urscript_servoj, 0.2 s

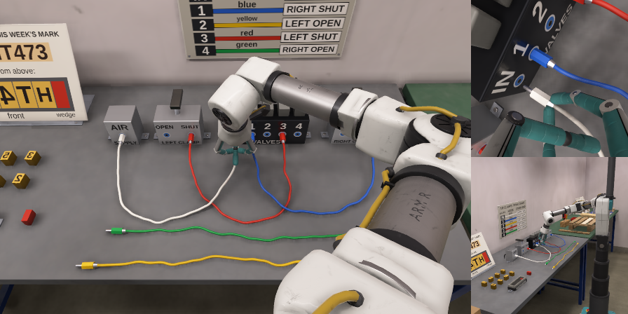R joints 68 51 -82 90 -123 65 53, 628 -257 898, 38 -5 -92, -91 13 -39, 35, tips 0 53 154, 9 3 200, -8 4 199. Torso joints 468. Base. Camera 40 -193 1594, 62 -7 -78, -13 -99 -2
servoj([1.1782, 0.8925, -1.4363, 1.5786, -2.1440, 1.1425, 0.9263])
rq_move(204)
set_thumb([0.000, 0.053, 0.154])
set_index([0.009, 0.003, 0.200])
set_middle([-0.008, 0.004, 0.199])
set_torso([0.468])
set_base([0.000, 0.000, 0.0000])

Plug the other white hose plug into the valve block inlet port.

servoj([1.1816, 0.8802, -1.4307, 1.5370, -2.1305, 1.1326, 0.8953])
rq_move(226)
set_thumb([0.000, 0.053, 0.155])
set_index([-0.004, 0.003, 0.197])
set_middle([0.005, 0.002, 0.195])
